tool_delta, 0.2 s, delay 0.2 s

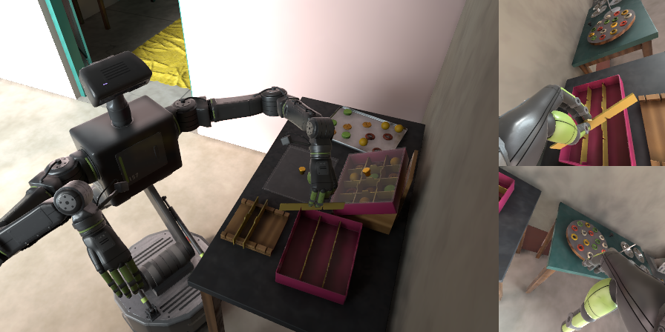R -314 817 493, 0 100 0, 69 0 -73, 96, tips 15 -12 123, 21 106 124, 4 106 125, -13 107 122, -28 104 102. L 180 877 761, -5 100 -7, -8 7 99, 0, tips 15 -39 124, 24 -53 125, 6 -53 125, -11 -42 56, -22 -42 51. Base. Camera 1053, -1 69 72, 100 2 0

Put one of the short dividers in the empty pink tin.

R500500499500500500500 L460488529499501535500t500489496i499504498m499505497r500500500l501501501 B500500500
